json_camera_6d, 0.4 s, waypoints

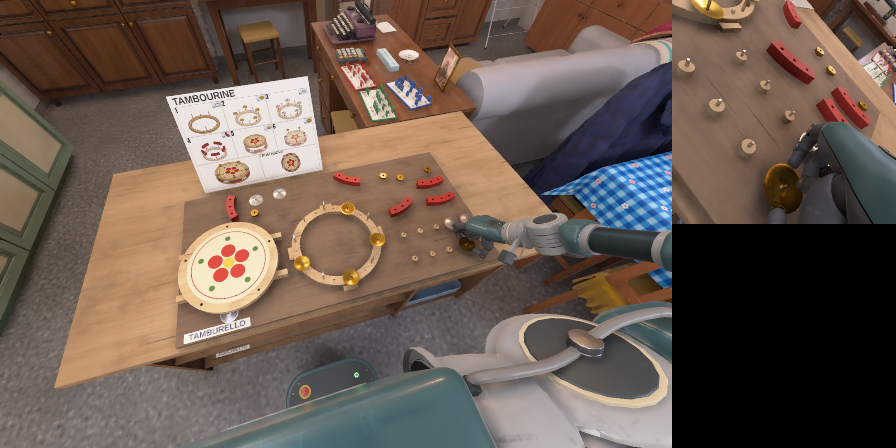R 382 62 736, 0 54 84, -58 -68 44, 27, tips 16 18 107, 16 76 107, 7 44 74, -10 40 66, -22 39 60. Base. Camera 679, 0 -54 -84
{"arm": {"position": [0.382, 0.062, 0.736], "rotation": [-0.814, 0.492, -0.310, -0.581, -0.685, 0.439], "gripper": 0.027, "thumb": [0.016, 0.018, 0.107], "index": [0.016, 0.076, 0.107], "middle": [0.007, 0.044, 0.074], "ring": [-0.010, 0.040, 0.066], "little": [-0.022, 0.039, 0.060]}, "base": [0.000, 0.000, 0.000]}

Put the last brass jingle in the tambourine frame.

{"arm": {"position": [0.382, 0.062, 0.735], "rotation": [-0.816, 0.488, -0.310, -0.578, -0.687, 0.440], "gripper": 0.008, "thumb": [0.016, 0.024, 0.105], "index": [0.017, 0.070, 0.106], "middle": [0.007, 0.044, 0.071], "ring": [-0.010, 0.040, 0.063], "little": [-0.020, 0.039, 0.056]}, "base": [0.000, 0.000, 0.000]}
